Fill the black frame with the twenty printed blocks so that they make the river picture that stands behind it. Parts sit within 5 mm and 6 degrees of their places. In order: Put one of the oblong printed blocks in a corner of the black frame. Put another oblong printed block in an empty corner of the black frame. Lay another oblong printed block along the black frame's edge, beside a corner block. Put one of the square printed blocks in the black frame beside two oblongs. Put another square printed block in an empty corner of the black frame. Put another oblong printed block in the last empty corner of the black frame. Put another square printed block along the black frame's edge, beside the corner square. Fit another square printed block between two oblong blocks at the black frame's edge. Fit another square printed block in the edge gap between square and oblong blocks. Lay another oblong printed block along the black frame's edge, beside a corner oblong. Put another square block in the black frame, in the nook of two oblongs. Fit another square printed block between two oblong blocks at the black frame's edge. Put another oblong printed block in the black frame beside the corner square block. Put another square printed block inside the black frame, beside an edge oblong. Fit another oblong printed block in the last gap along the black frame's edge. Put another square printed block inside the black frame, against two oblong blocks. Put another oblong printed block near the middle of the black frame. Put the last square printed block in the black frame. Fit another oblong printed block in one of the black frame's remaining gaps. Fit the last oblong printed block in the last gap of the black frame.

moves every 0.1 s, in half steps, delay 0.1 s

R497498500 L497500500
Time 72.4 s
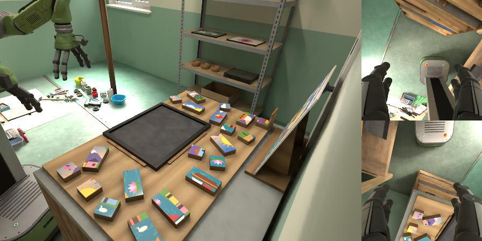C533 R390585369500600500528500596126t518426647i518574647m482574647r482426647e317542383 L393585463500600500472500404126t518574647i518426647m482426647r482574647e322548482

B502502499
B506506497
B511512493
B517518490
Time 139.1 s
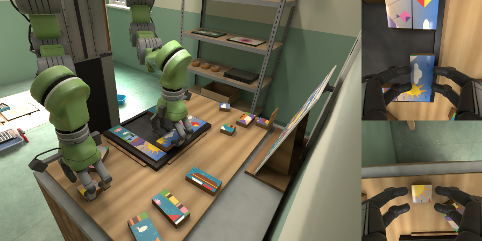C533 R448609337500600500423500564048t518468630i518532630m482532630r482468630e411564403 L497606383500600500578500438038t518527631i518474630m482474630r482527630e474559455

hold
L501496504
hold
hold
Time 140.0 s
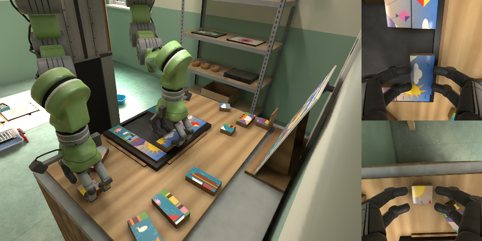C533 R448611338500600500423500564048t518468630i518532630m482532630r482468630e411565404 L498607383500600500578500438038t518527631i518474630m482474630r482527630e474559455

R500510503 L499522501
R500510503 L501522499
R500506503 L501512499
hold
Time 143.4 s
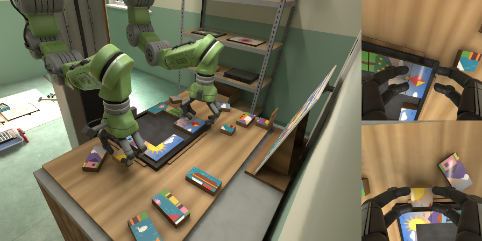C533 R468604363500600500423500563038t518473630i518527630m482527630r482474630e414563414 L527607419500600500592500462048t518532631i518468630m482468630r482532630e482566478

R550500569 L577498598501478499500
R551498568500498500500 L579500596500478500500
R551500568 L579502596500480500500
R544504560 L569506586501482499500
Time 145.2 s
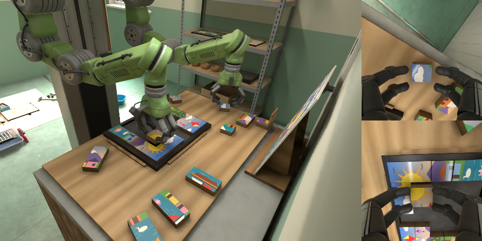C533 R485606386499600500422499562038t518473630i518527630m482527630r482474630e419564419 L554609451500600500599500486048t518532631i518468630m482468630r482532630e490567489

R496510501 L497512500
R497518500 L497512500
R499520496 L499512501
R499518496 L500510500
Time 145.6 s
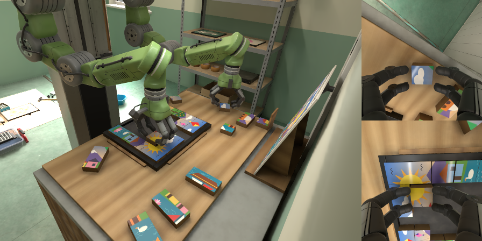C533 R485609385499600500422499562038t518473630i518527630m482527630r482474630e419566419 L554612451500600500599500486048t518532631i518468630m482468630r482532630e490569489

L499506501
R499502499 L497502500
hold
hold
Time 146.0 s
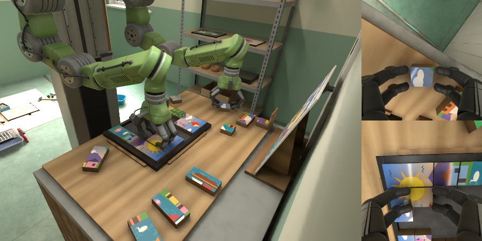C533 R485610385499600500422499562038t518473630i518527630m482527630r482474630e419567419 L554613450500600500599500486048t518532631i518468630m482468630r482532630e489570489

Rt500503499i500494498m500494498r500505498 Lt500498500i500502500m500503500r500497500
Rt500501499i500498499m500498499r500502499 Lt500495500i500505500m500505500r500495500
Rt500499500i500501500m500501500r500499500 Lt500496500
Rt500498500i500502500m500502500 Lt500494500i500505500m500505500r500496500
Rt500497500i500503500m500503500r500498500 Lt500500499i500500501m500505500r500496500
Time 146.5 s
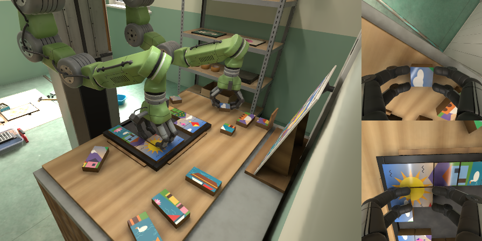C533 R485610385499600500422499562038t518472630i518527630m482527630r482473630e419567419 L554613450500600500599500486040t518528631i518472630m482472630r482528630e489570489

Rt500496500i500505500m500505500r500495500 L499498501t500499499i500503499m500502499r500498499
Lt500497498i500506497m500505498r500495498
Lt500497499
R499498501 L499496501i500504499m500504499r500496499
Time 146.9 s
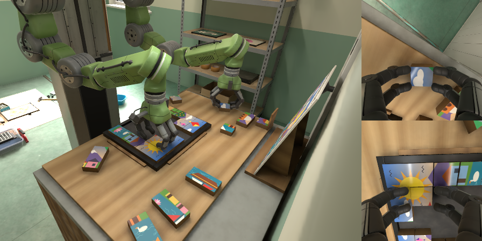C533 R485610385499600500422500562046t518469630i518531630m482531630r482470630e419567419 L554613451500600500599500486038t518527630i518473630m482473630r482527630e490569489

R499490501 L499480501i500505499m500505499r500495499
R499484499500498500500 L496460499500498500500t500496499i500506498m500505498
R498482483500492500500 L486454488500482500500i500507498m500506498r500494498
R498488463500482500500i500500501 L474462473500462500500t500495498m500507497r500493497
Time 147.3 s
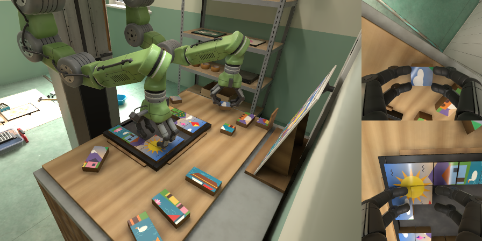C533 R485609384499600500421499561048t518468630i518532630m482532630r482468630e420565418 L553608450500600500599500487038t518527630i518474630m482474630r482527630e490566488

R500492434501468499500 L456478451500432500500
R500498408501456499500 L441492432500410500500
R501498397499450499500r500500501 L435498424500396500500
R501498394499448499500 L434498422500394500500
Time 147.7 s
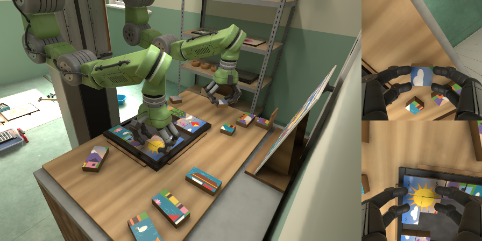C533 R486607372499600501410499545048t518468630i518532631m482532630r482468630e423562413 L546604441500600500596500529038t518527630i518474630m482474630r482527630e486562486

R501498397499448499500 L434498425500392500500
R501498397499448499500 L432500426500392500500
R501498397497448497500 L434498425497394500500
R501498397497448497500 L435498427497394500500
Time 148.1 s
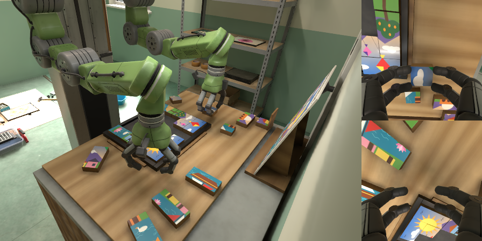C533 R486607351499600501400499509048t518468630i518532631m482532630r482468631e430557401 L532604425501600501549499587038t518527630i518474630m482474630r482527630e481556481

R501498397499448499500 L435498427499394501500
R501498397497448500500 L434500425499392501500
R502500395496448499500 L435500424497392500500
R502504401497450497500 L438502429499396499500
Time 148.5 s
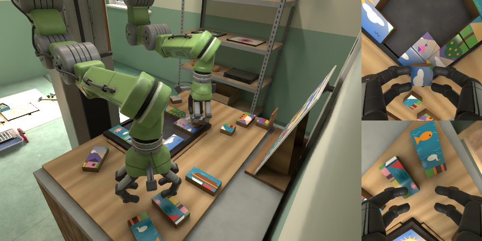C533 R487608326499600501405500468048t518468630i518532631m482532630r482468631e437546382 L517605407500600501467499594038t518527630i518474630m482474630r482527630e477548472

R502506418497460497500 L449504444499416501500
R500508442499470499500 L461506460499438501500
R501504472497484500500 L479504481497466500500
hold
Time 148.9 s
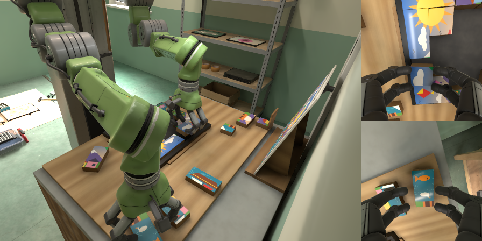C533 R487609310500600502417500444048t518468630i518532631m482532630r482468631e441538371 L508606396500600501423500563038t518527630i518474630m482474630r482527630e475544466

L500498506
R500498506499500499500
Re500526500 Le506538492
Le506538492
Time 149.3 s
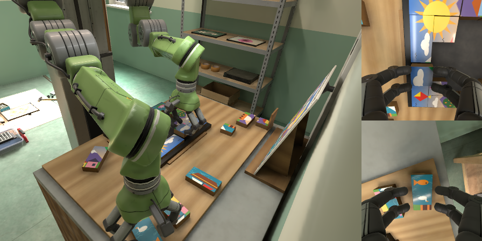C533 R488609310500600500417500444048t518468630i518532631m482532630r482468631e441538372 L508606396500600500422500562038t518527630i518474630m482474630r482527630e475545467

hold
hold
Le503538492
hold
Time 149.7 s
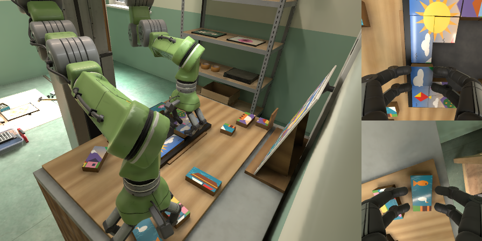C533 R488610310500600500417500444048t518468630i518532631m482532630r482468631e440542372 L508606396500600500422500562038t518527630i518474630m482474630r482527630e475545467

R498496507 L500498506
R498494507 L500498506
L500498506
R500496506
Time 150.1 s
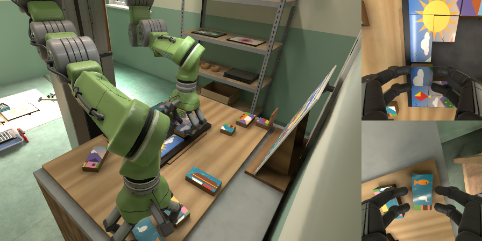C533 R488609310500600500417500444048t518468630i518532631m482532630r482468631e440542372 L508606396500600500422500562038t518527630i518474630m482474630r482527630e475545467

hold
Le506538492
L500498503
hold
R497498503
R497502503 L500500503
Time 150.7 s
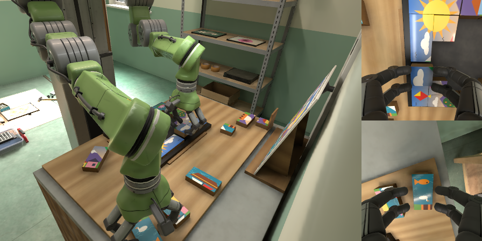C533 R488609311500600500417500444048t518468630i518532631m482532630r482468631e440542372 L508606396500600500422500562038t518527630i518474630m482474630r482527630e475545467

R497506503e503498497 L500504503e503510494
R497510503e503496497 L500512503e503518494
R497512503 L500518503
R499510504 L501518501
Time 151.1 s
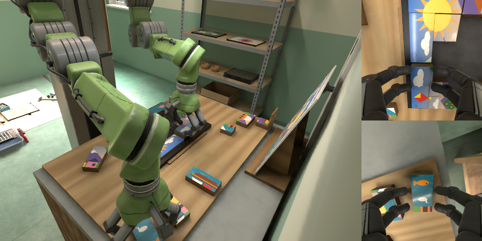C533 R487611310500600500417500444048t518468630i518532631m482532630r482468631e440542372 L508608396500600500422500562038t518527630i518474630m482474630r482527630e475547467

R499508504 L504514501
R499504504 L503508503500498500500
hold
hold
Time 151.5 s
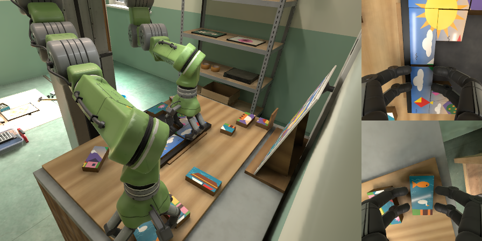C533 R487613310500600500417500444048t518468630i518532631m482532630r482468631e440543372 L508610396500600500421500562038t518527630i518474630m482474630r482527630e476548467

hold
Rt500503501i500496500m500496501r500503500 Lt500497499i500505498m500505498r500495498
Rt500505501i500495500m500495501r500504500 Lt500499500i500501500m500501500r500499500
Rt500504500m500495500r500505499 Lt500501500i500499500m500499500r500501500
Rt500506500i500495500m500495500r500505500 Lt500502500i500498500m500498500r500502500
Rt500500499i500499500m500495500r500505500 Lt500503500i500497500m500497500r500503500
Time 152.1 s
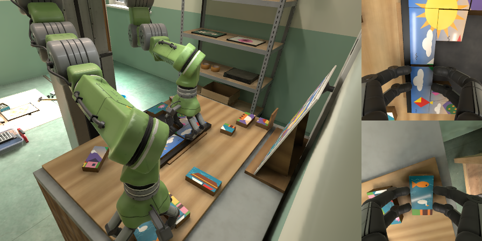C533 R487613310500600500417500444040t518472631i518528631m482528631r482472631e440543372 L508610396500600500421500562038t518527630i518473630m482473630r482527630e476548467

Rt500501499i500496498m500497498r500503499 Lt500504500i500495500m500495500r500504500
Rt500503498i500494497m500495497r500504497
Rt500503499
R499494504m500495498r500505498 L499496501
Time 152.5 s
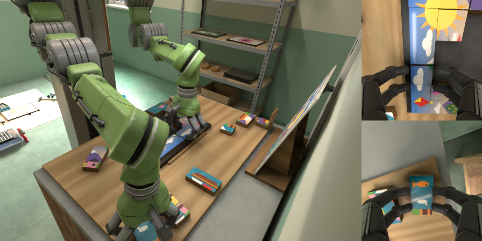C533 R487613310500600500417500444038t518473630i518527630m482526630r482473630e440543372 L508610396500600500421500562047t518531630i518469630m482469630r482530630e476548467

R499474504i500494498m500494498r500506498 L500490503
R498456510500506500500t500505498i500493498m500493498r500507498 L504484504500504500500
R494452525500520500500i500492498m500492498r500508498 L518482510500512500500
R486466552500540500500 L538486519500522500500
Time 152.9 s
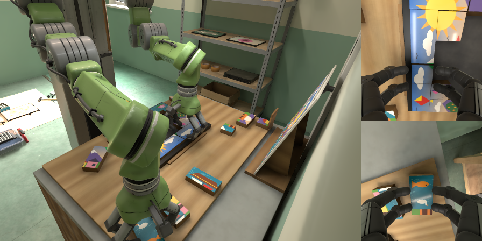C533 R487608311500600500416500446038t518473630i518526630m482526630r482473630e439542374 L509608396500600500422500563048t518532630i518468630m482468630r482531630e476547467

R479482582500568500500 L566494528500536500500
R472494607500590500500 L586498534499548499500
R471498617501600501500 L595498536499554499500
R471498620501602501500 L595498536499556499500
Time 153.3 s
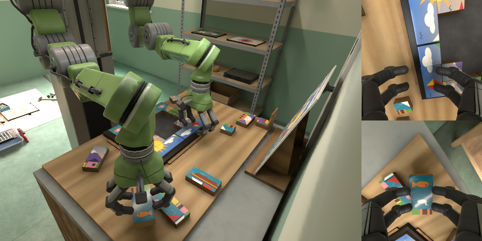C533 R483604325501600499401501485037t518473631i518526631m482526631r482473631e434551385 L521607400500600500439500579048t518532630i518468630m482468630r482531630e481548467

R471500617501602501500 L594498534500556497500
R471502617504602501500 L594498534500556497500
R471502617504602501500 L594498534500554497500
R471502617503602500500e452516574 L594498534500554497500
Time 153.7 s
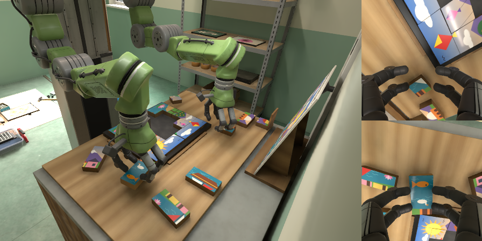C533 R477604352501600499421501561037t518473631i518526631m482526631r482473631e422564406 L543607408501600500479500598048t518532630i518468630m482468630r482531630e494548467

R469500615503602500500e446502574 L594498534500556497500
R469500615503602500500 L595498536499556496500
R471502617504602501500 L594500534499554496500
R471502617504602501500e449518554 L593498533500554497500
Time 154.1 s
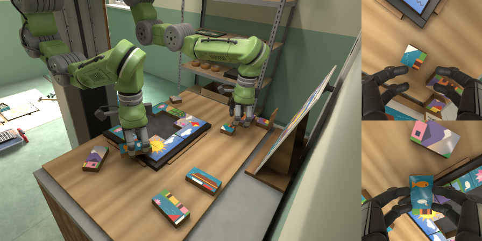C533 R471604375501600499481502598037t518473631i518526631m482526631r482473631e410567421 L563607415501600499518501598048t518532630i518468630m482468630r482531630e506546467

R469504615504602501500 L593500533500556497500
R471506608501596501500 L588504531500552497500
R477506589501576501500e456500529 L570506524499542496500
R483508560503554500500 L546508516500528497500
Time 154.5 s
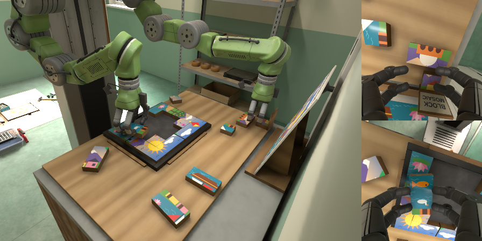C533 R465605397501600498547501588037t518473631i518526631m482526631r482473631e399570430 L582608422501600499552500585048t518532630i518468630m482468630r482531630e518541467

R490506529503528500500 L521506507500514497500
hold
Re504496499 Le497516500
R499500501 L497498500
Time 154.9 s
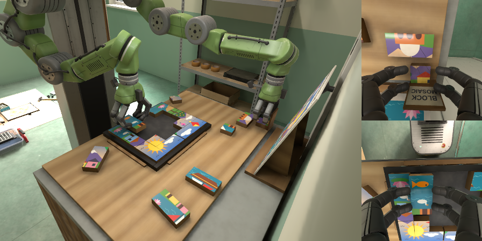C533 R464606403500600499562500578037t518473631i518526631m482526631r482473631e396571431 L586609423502600499560500580048t518532630i518468630m482468630r482531630e521539467

hold
hold
hold
hold
R497500497 L496498499
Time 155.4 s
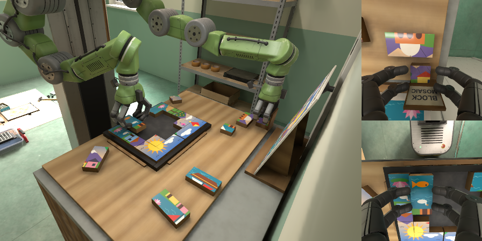C533 R464606403500600500562500579037t518473631i518526631m482526631r482473631e396570431 L586609423502600499560499580048t518532630i518468630m482468630r482531630e520541467

L494498497
R499500499
hold
hold
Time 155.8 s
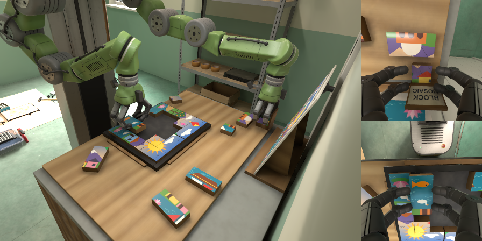C533 R464606403500600500562500579037t518473631i518526631m482526631r482473631e396570431 L586609423502600499560499580048t518532630i518468630m482468630r482531630e520541466

hold
L497502500
R499500501 L499506499
R499508501e500498500 L499508499
R499518501e499504501 L499510501e503494497
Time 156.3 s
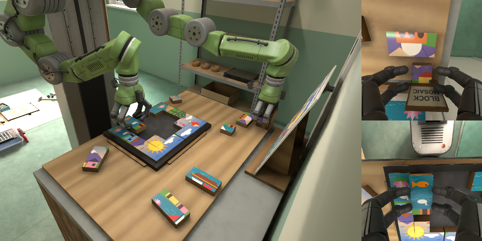C533 R464606403500600500562500579037t518473631i518526631m482526631r482473631e397571431 L586610422502600499560500580048t518532630i518468630m482468630r482531630e520541466

R494520500 L499512501r500501501
R494516500 L497512503
R496510499
R497504500 Lr500501501
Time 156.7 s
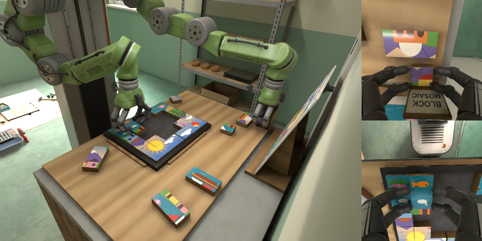C533 R463610403500600500562500579037t518473631i518526631m482526631r482473631e395572431 L586613422503600499560499580048t518532630i518468630m482468630r482532630e521541466

hold
hold
Rt500504498i500494498m500494498r500506499 Lt500498500i500503500m500503500r500498500
Rt500501499i500498499m500498499r500502499 Lt500495500i500505500m500505500r500495499
Rt500499500i500501500m500501500r500499500 Lt500496500
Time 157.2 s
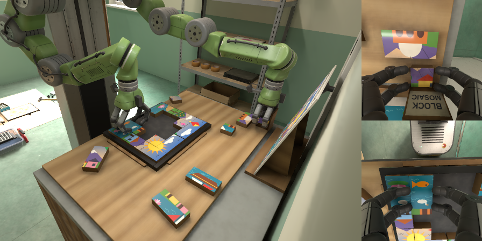C533 R463611402500600500562500579037t518473631i518526631m482526631r482473631e395572431 L586613422503600499560499580044t518530630i518470630m482470630r482531631e521541466

Rt500498500m500502500r500498500 L497498500t500494500i500505500m500505500r500495500
Rt500497500i500503500m500503500r500497500 Lt500500501i500505500m500499500r500495500
Rt500496500i500505500m500506500r500495500 Lt500501500i500499500r500495500
Lt500499499i500502499m500503499r500498499
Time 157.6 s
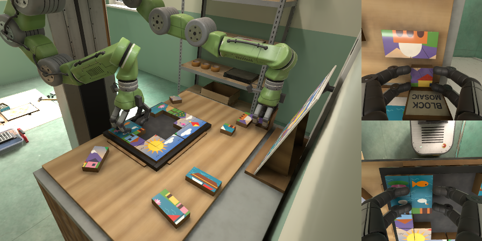C533 R463610402500600500562500579043t518470630i518529631m482529631r482470631e395572431 L586613422503600499560499580040t518528631i518473631m482471631r482527631e521541466

Ri500503500m500503500 Lt500496498i500505498m500507498r500495498
Rr500499500 L496496501i500506498
R499492501 L493478504
R501484499 L491458505500498500500e490504507
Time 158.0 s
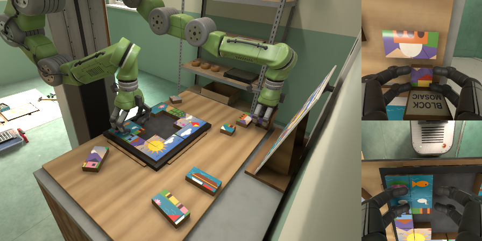C533 R463611402500600500562500579048t518468630i518532631m482532631r482468631e395572431 L586613422502600499560499580038t518527630i518473630m482473630r482526630e521541466

R509482492 L480454502500484500500r500495498
R519486479 L465464498499466501500t500496499i500507498m500506498r500494497
R538492461 L438480496499438501500m500507498r500493497
R553496449 L417492497499416501500t500495498i500508497m500508497r500492497
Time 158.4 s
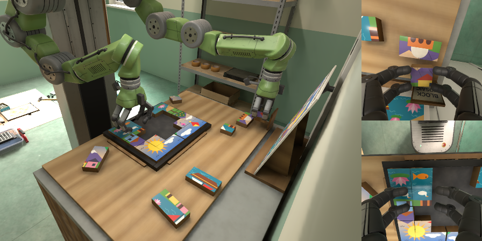C533 R466608399500600500562500579048t518468630i518532631m482532631r482468631e398570430 L581605422503600498546500589038t518527630i518473630m482473630r482526630e517543467

R561498442500498500500 L402500497499404504500
R561498442 L400500497499400504500
R561498442 L400500497499400504500e435516518
R561498442 L398500498499402504500
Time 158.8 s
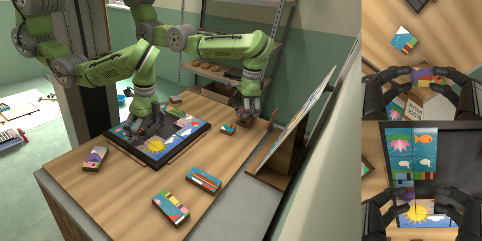C533 R480608386499600500561500579048t518468630i518532631m482532631r482468631e416568420 L560604421503600499472502596038t518527630i518473630m482473630r482526630e499550472

R562498440497498497500 L401500498499402504500
R562498440 L401500498500400506500
R563498442499498499500 L400500497500400506500e443498521
R563498442e560462456 L400500497500400503500e444516520
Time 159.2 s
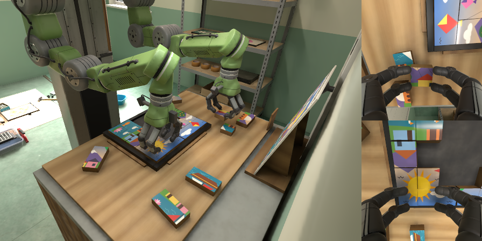C533 R492608375499600500560500580048t518468630i518532631m482532631r482468631e426567414 L542604420502600499422502563038t518527630i518473630m482473630r482526630e489550476

R561498442e533468477 L400502497500400503500e447528520
R561496442499498496500 L401500498500402503500
R562500443 L398502498500402503500
R565496440 L402498497500400503500
